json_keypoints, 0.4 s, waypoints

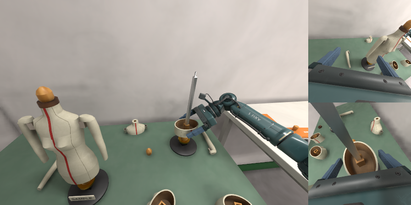R 539 -200 846, 3 81 -59, 100 -4 -1, 108. L 333 410 1023, 77 -45 -44, -47 -88 8, 110. Base. Head -6 29. Camera 120 -9 1214, 87 -9 -48, -10 -99 0
{"right": {"points": [535.5, -296.8, 916.7, 474.9, -197.2, 846.8, 602.6, -202.6, 845.2]}, "left": {"points": [239.8, 464.4, 1075.6, 302.2, 352.7, 1028.2, 363.1, 467.0, 1017.1]}, "base": [0.0, 0.0, 0.000], "head": [-0.105, 0.506]}

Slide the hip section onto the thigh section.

{"right": {"points": [535.7, -309.7, 926.2, 475.2, -210.0, 856.4, 602.9, -215.5, 854.8]}, "left": {"points": [239.9, 464.4, 1075.6, 302.3, 352.6, 1028.2, 363.2, 467.0, 1017.2]}, "base": [0.1, 0.0, 0.000]}
